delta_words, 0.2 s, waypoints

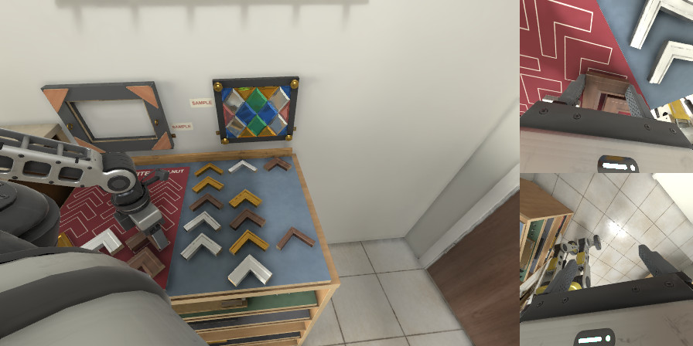R 440 185 -107, 0 100 0, 82 0 -57, 110. L -267 491 304, 0 100 0, 77 0 -64, 71. Base. Head 35 43. Camera 545, 0 68 73, 100 0 0

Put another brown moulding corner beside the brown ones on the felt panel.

L down 10 open 11 B500500500
